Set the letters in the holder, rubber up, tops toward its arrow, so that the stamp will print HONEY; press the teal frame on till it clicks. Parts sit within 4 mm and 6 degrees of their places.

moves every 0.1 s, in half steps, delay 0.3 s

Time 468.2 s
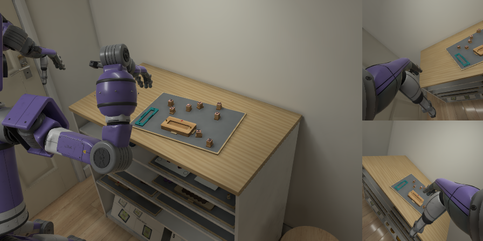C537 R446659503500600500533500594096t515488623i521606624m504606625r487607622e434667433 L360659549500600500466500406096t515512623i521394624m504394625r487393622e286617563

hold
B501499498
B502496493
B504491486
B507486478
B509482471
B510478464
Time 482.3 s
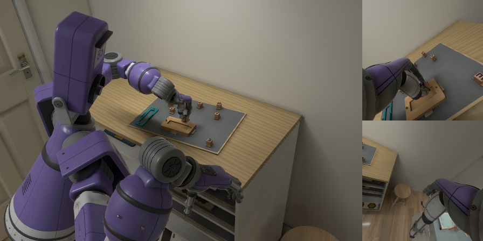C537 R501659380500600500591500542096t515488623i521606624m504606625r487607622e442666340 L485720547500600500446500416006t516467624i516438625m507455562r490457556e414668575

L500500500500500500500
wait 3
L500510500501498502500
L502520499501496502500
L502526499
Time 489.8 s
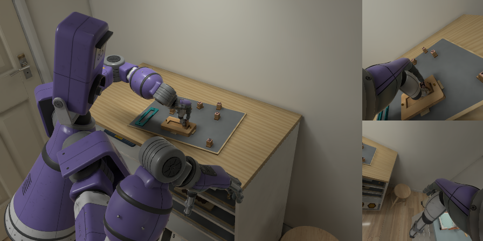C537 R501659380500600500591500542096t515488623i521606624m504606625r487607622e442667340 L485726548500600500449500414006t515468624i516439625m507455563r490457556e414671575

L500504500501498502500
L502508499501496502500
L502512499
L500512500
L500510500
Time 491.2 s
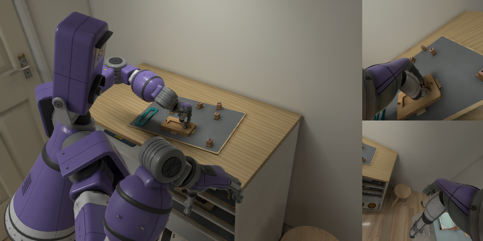C537 R501659380500600500591500542096t515488623i521606624m504606625r487607622e442667340 L485730547500600501450500413006t516468624i516439625m507455563r490457556e416673574

Lt500501500i500498500
Lt500502500i500498500
Lt500505500i500495500m500500502r500501501
Lm500501506r500501505
Lr500502506
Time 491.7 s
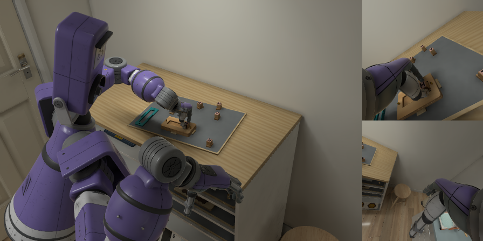C537 R501659380500600500591500542096t515488623i521606624m504606625r487607622e442667340 L485730547499600501450500413010t515470624i516436626m507455562r490457556e416673574

Lm499500506r500502506
L500498500i499500500m499500506r500501505
L500488500
L498478501
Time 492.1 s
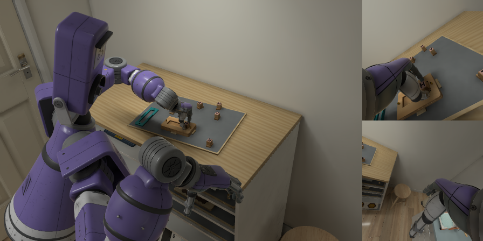C537 R501659380500600500591500542096t515488623i521606624m504606625r487607622e442667340 L485730547499600501450500413016t515475624i516431626m507456569r490460563e416673574

L497464507m500500501
L493456515500498500500m500500501
L483468532500496500500
L473486552500496500500
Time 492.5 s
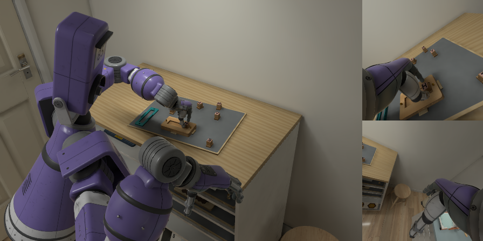C537 R501659380500600500591500542096t515488623i521606624m504606625r487607622e442667340 L485725548500600501450500413016t515475624i515431626m506456573r490460566e415671575

L462496574500496500500e429490524
L454500587500496500500e416490524
L451502592500496500500
L453506588500496500500
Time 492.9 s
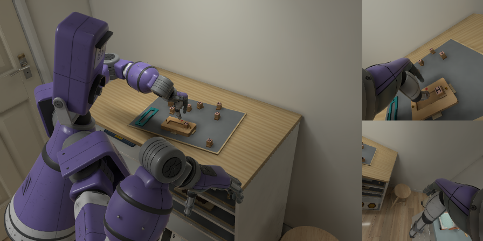C537 R501659380500600500591500542096t515488623i521606624m504606625r487607622e442666340 L480720559500600501453500412016t515475624i515431626m506456574r490460566e405669578

L460508578500494500500
L467510561
L478510541500498500500
L487508527500498500500
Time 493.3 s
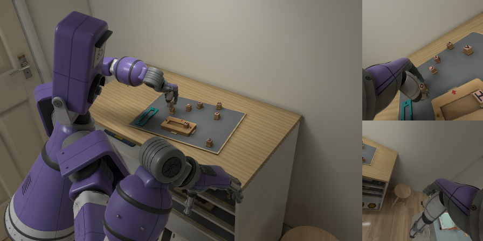C537 R501659380500600500591500542096t515488623i521606624m504606625r487607622e442666340 L469721578500600500456500410016t515475624i515431626m506456574r490460566e387669581

L495504514
hold
hold
hold
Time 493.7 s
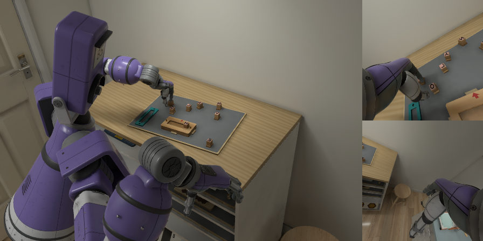C537 R501659380500600500591500542096t515488623i521606624m504606625r487607622e442666340 L466723584500600500457500410016t515475624i515431626m506456574r490460566e382669581

L508514494
L517528490
L519534492
L513534493
L505528496e510502500
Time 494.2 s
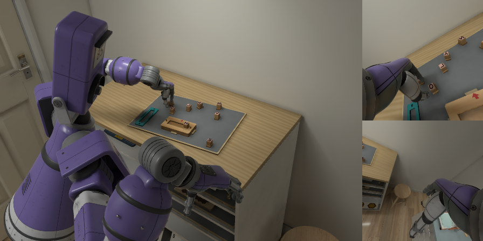C537 R501659380500600500591500542096t515488623i521606624m504606625r487607622e442666340 L468726583500600500457500410016t515475624i515431626m506456574r490460566e384670581

L502518499
hold
hold
L500500500t500498500i500504499
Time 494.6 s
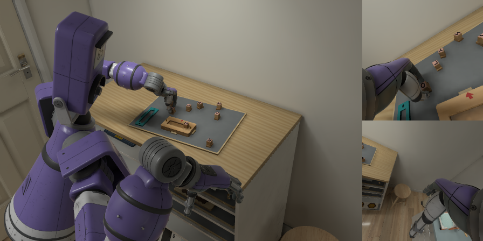C537 R501659380500600500591500542096t515488623i521606624m504606625r487607622e442667340 L470732582499600500457500410016t515475624i515431626m506456574r490460566e387671581

Lt500496500i500507499
Lt500496500i500506500
Lt500496500
Lt500497500i501504500
Lt500496500i501506500
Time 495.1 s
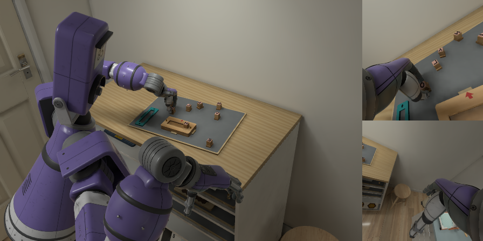C537 R501659380500600500591500542096t515488623i521606624m504606625r487607622e442667340 L470732582500600500457500410011t515472624i515436625m506456574r490460566e387672581

Lt500498499i501504499
Lt500491498i501510497m500500498r500500498
Lt501485495i502515494m500500497r500500497
Lt501483494i502515494m500500497r500500497
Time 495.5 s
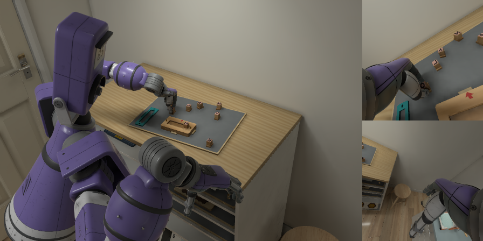C537 R501659380500600500591500542096t515488623i521606624m504606625r487607622e442667340 L470732582500600500457500410008t515470625i516439626m506456574r490460566e387671581

Lt502482494i503516494m500500497r500500497
Lm500500497r500500497
Lt502483495m500500497r500500497
Lm500500497r500499497
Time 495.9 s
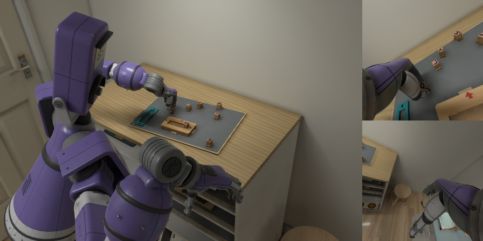C537 R501659380500600500591500542096t515488623i521606624m504606625r487607622e442667340 L470732582500600500457500410006t515469624i516440625m506456571r490460562e387672581

hold
L500498500m500500497r500499498
L500490500
L500478500m500500497r500499498
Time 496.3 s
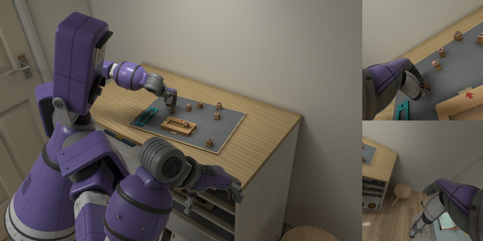C537 R501659380500600500591500542096t515488623i521606624m504606625r487607622e442667340 L470732582500600500457500410006t515469624i516440625m506456567r490459558e387672581

L502464496
L505454486500502500500
L509454471
L514460455500504500500
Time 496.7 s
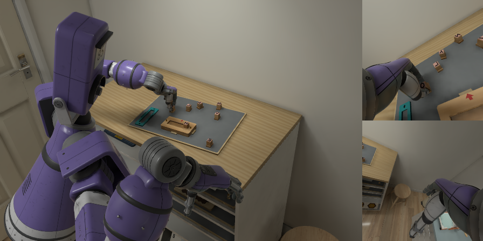C537 R501659380500600500591500542096t515488623i521606624m504606625r487607622e442667340 L470728582500600500457500410006t515469624i516440625m506456564r490458556e387670581

L523472439500506500500
L528486426500506500500e556492492
L529498417500504500500e562494490
L527504421498504501500e559500487
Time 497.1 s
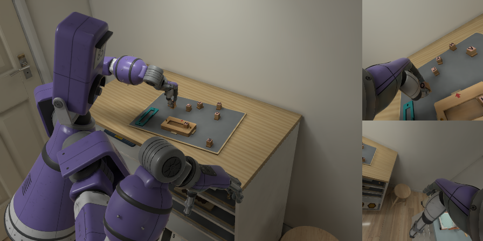C537 R501659380500600500591500542096t515488623i521606624m504606625r487607622e442667340 L473719573500600500454500411006t515469624i516440625m506456563r490458556e392668581

L522506432498506501500t503483495m500499499r500499500e554502486
L517508448500506500500
L511508465
L508504480500502500500
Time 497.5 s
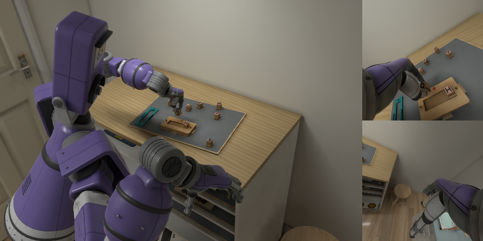C537 R501659380500600500591500542096t515488623i521606624m504606625r487607622e442666340 L479719556500600500451500413007t515469624i516440625m506455563r490457556e405668578

L503504490
hold
L502500499
hold
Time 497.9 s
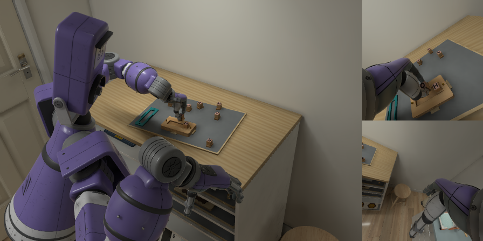C537 R501659380500600500591500542096t515488623i521606624m504606625r487607622e442667340 L481720551500600500449500414007t516469624i516440625m506455563r490457556e409669577

hold
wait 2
L500510500
L500520500500498500500
L502524499
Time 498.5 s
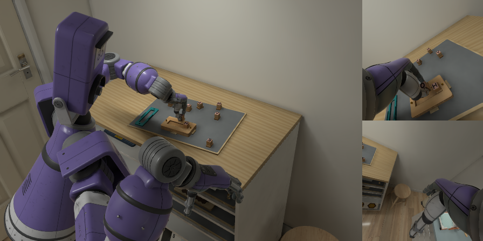C537 R501659380500600500591500542096t515488623i521606624m504606625r487607622e442667340 L481720550500600500449500414007t516469624i516440625m506455563r490457556e410669577

L503522498
L502520499
L500514500
L500512500
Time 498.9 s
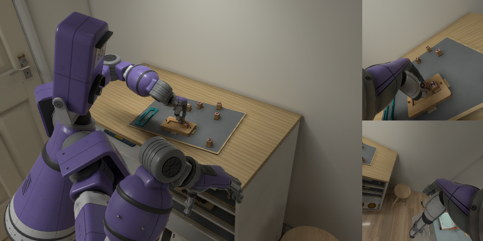C537 R501659380500600500591500542096t515488623i521606624m504606625r487607622e442667340 L481725550500600500450500413007t516469624i516440625m506455562r490457556e410671576

L500512500
L502510499
L502508499
L500506500
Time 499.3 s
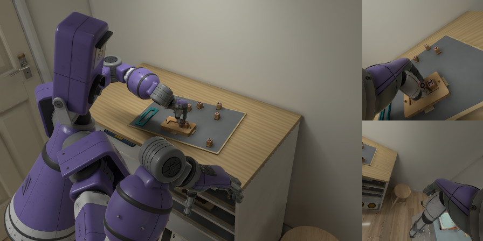C537 R501659380500600500591500542096t515488623i521606624m504606625r487607622e442667340 L481728550500600500450500413007t516469624i516440625m506455562r490457556e410672576

hold
hold
hold
Lt502491498i501508498
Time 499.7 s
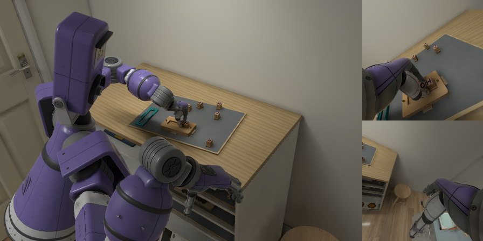C537 R501659380500600500591500542096t515488623i521606624m504606625r487607622e442667340 L481729550500600500450500413007t516469624i516440625m506455562r490457556e411673576

Lt501500500i500501500
Lt500501500i500499500
Lt500501500i500499500
Lt500502500i500498500
Lt500503500i500498500
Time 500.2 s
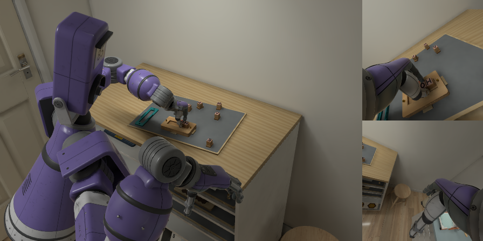C537 R501659380500600500591500542096t515488623i521606624m504606625r487607622e442667340 L481729550500600500450500413010t516471624i516438626m506455562r490457556e411673576

Lt499504500i499495500m500501504r500502504
Lt499502500r500501505
Lm500501508r500501505
Lm500500505r500501505
L500496500m500499504r500501505
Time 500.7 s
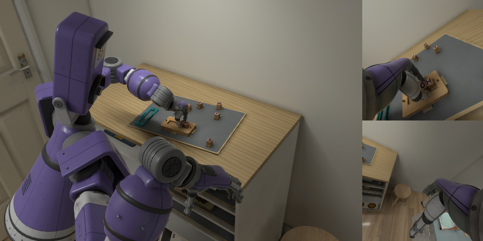C537 R501659380500600500591500542096t515488623i521606624m504606625r487607622e442667340 L481729550500600500450500413015t516475624i515433626m506456566r490458559e411673576

L500484500m500500502
L502470503m500500502e500480500
L506458505498498501500m500500502e503472500
L515462514m500500502
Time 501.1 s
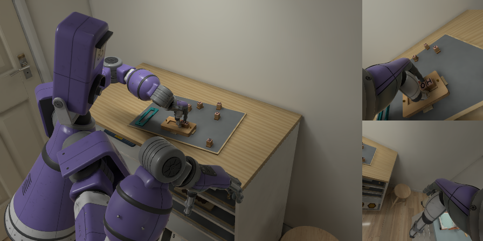C537 R501659380500600500591500542096t515488623i521606624m504606625r487607622e442667340 L481728550500600500450500413016t515475624i515432626m506456571r490459565e411673576

L528480524500496500500
L543492538
L552500549500496500500m500500501
L563500556500496500500
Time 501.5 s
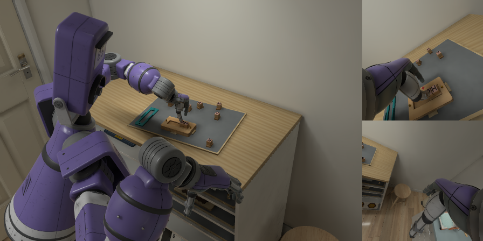C537 R501659380500600500591500542096t515488623i521606624m504606625r487607622e443667340 L485721553500600500452500412016t515475624i515432626m507456573r490459566e412668576

L565500559502496499500e531496485
L567500562502496499500e536496481
L570500563e541500478
L568504560500496497500e541504475
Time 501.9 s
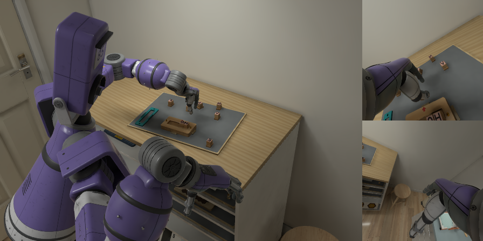C537 R501659380500600500591500542096t515488623i521606624m504606625r487607622e442667340 L498720565499600500455499411015t515475624i515432626m507456574r490459566e417668574

L564504558e546504472
L557508552502496499500
L546510543502496499500
L535508531
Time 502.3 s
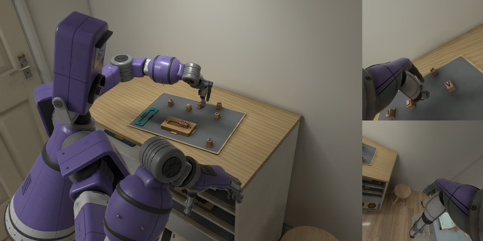C537 R501659380500600500591500542096t515488623i521606624m504606625r487607622e442666340 L513721579499600499457499410015t515475624i515432626m507456574r490459566e427669568

L522508521500498497500
L513506511
L505504504502498499500
hold
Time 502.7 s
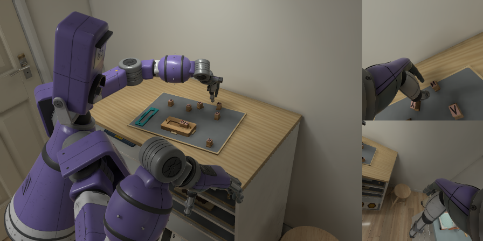C537 R501659380500600500591500542096t515488623i521606624m504606625r487607622e442666340 L520723586500600499459499409015t515475624i515432626m507456574r490459566e434670562

hold
hold
L509514496
L519528492
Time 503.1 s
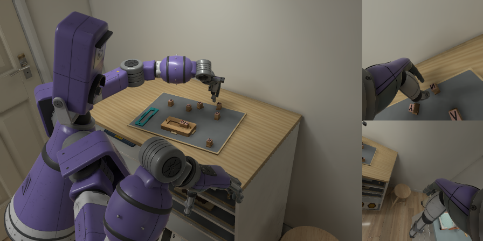C537 R501659380500600500591500542096t515488623i521606624m504606625r487607622e442666340 L521723587500600500460500408015t515475624i515432626m507456574r490459566e435671561

L519534492
L514532495
L506528498502500499500
L502518499
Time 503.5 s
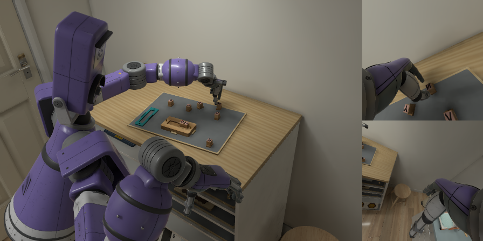C537 R501659380500600500591500542096t515488623i521606624m504606625r487607622e442666340 L524728585500600499460499408015t515475624i515432626m507456574r490459566e438673558

hold
L500502500
Lt500497500i500504500
Lt500495500i500507500
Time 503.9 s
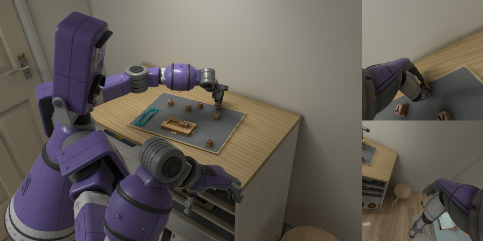C537 R501659380500600500591500542096t515488623i521606624m504606625r487607622e442666340 L525732585500600500460500408015t515475624i515432626m507456574r490459566e439676557

hold
Lt500496500i501507500
Lt499500500i501503499
Lt500494498i501509497m500500499
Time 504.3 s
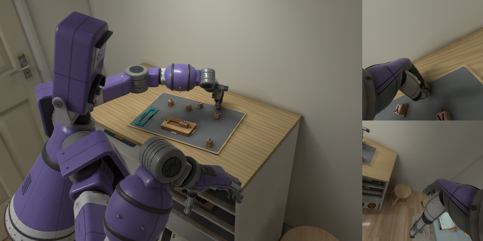C537 R501659380500600500591500542096t515488623i521606624m504606625r487607622e442666340 L525732585500600500460500408009t515471624i515437626m507456574r490459566e439676557

Lt501486496i502514495m500500497r500500497
Lt502481494i502516494
Li503516494m500500497r500500497
Lm500500497r500500497
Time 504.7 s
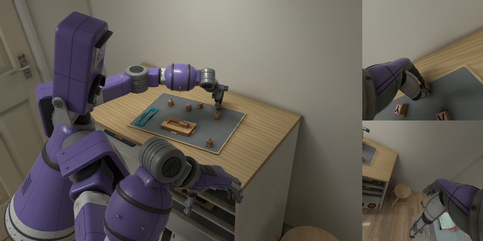C537 R501659380500600500591500542096t515488623i521606624m504606625r487607622e442666340 L525732585500600500460500408007t515470624i516440625m507456573r490459565e439676557

Li503517494m500500497
Lm500500497r500500497
hold
L500498500m500500497r500499497
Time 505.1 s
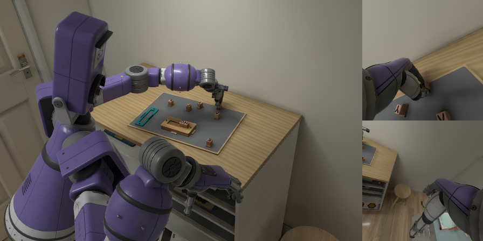C537 R501659380500600500591500542096t515488623i521606624m504606625r487607622e442666340 L525732585500600500460500408007t515469624i516440625m507456569r490459560e439676557

L500490500
L499478498m500500497r500499498
L495464496500502500500
L487454492t502483495m500499498r500499499e484470519
L473452483500504500500
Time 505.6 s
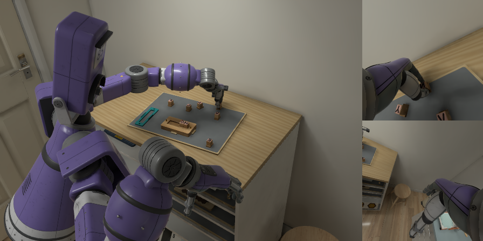C537 R501659380500600500591500542096t515488623i521606624m504606625r487607622e442666340 L525731585500600500460500408007t515469624i516440625m507456566r490458557e439674557

L458460473
L444474464498504501500
L430486454498504501500
L421496449498504501500e436494541
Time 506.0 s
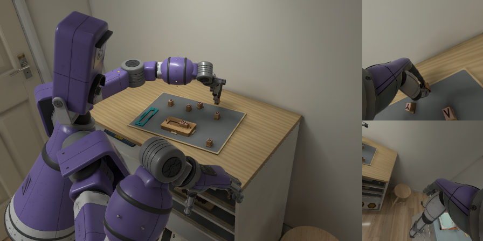C537 R501659380500600500591500542096t515488623i521606624m504606625r487607622e442666340 L520721582501600501458501409007t515470624i516440625m507455563r490457556e432669564

L416500445498504501500e441494535
L414500446500506503500e441496531
L417502447e450498524
L420504447498504501500
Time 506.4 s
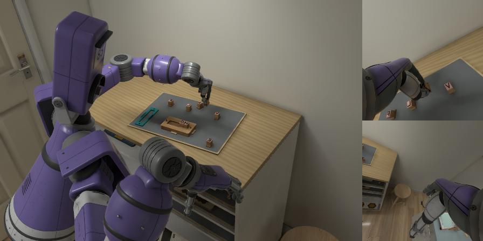C537 R501659380500600500591500542096t515488623i521606624m504606625r487607622e442666340 L505718572501600500455501411007t515470624i516440625m507455563r490457556e419667573

L424506449498504501500
L435506458498504501500
L449508467500504503500
L466508477500504503500t503483494i502516494m500500499
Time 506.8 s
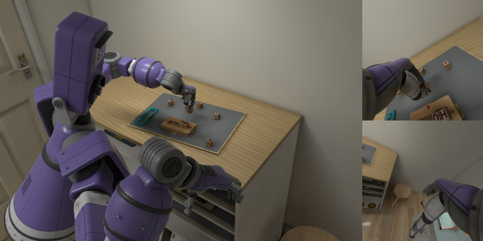C537 R501659380500600500591500542096t515488623i521606624m504606625r487607622e442667340 L487719560501600501452501412007t515470624i516440625m507455563r490457556e408668577

L482506488
L491504494
hold
L499500498498500501500
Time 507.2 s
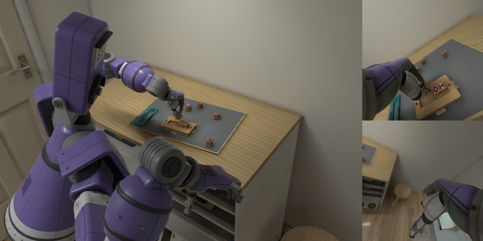C537 R501659380500600500591500542096t515488623i521606624m504606625r487607622e442667340 L477720554501600501449501414007t516469624i516440625m507455563r490457556e404669579

hold
hold
hold
hold
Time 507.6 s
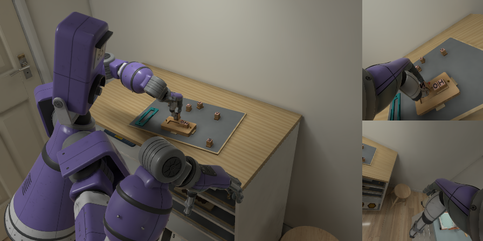C537 R501659380500600500591500542096t515488623i521606624m504606625r487607622e442667340 L476720553500600500449500414007t516469624i516440625m507455562r490457556e404669579

L502510499500502500500
L500520497e502502499
L500526497502502499500e503504498
L502524499
L502522499500500500500
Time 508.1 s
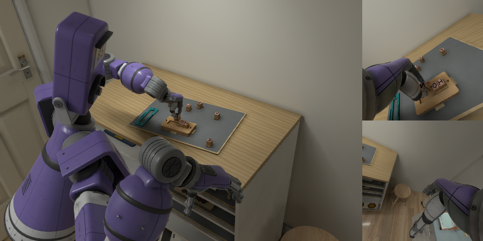C537 R501659380500600500591500542096t515488623i521606624m504606625r487607622e442666340 L476722553500600500449500414007t516469624i516440625m507455562r490457556e404669579

L502514499
L502512499
L502512499
L500510500
